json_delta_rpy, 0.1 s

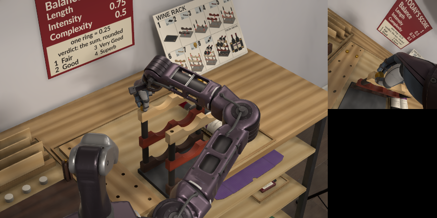R 550 -297 289, -1 -1 -100, 100 2 -1, 13, tips 13 25 104, 20 50 105, 5 52 105, -9 36 47, -18 35 43. Base. Camera -593 142 1209, 73 -32 -61, -41 -91 -1

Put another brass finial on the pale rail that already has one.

{"arm": {"position": {"x": 0.0, "y": 0.0, "z": 0.6}, "grip": 0.21, "thumb": {"thumb_x": 0.0, "thumb_y": -2.8, "thumb_z": 0.1}, "index": {"index_x": 0.2, "index_y": 2.2, "index_z": -0.3}, "middle": {"middle_x": 0.3, "middle_y": 2.7, "middle_z": 0.0}}}
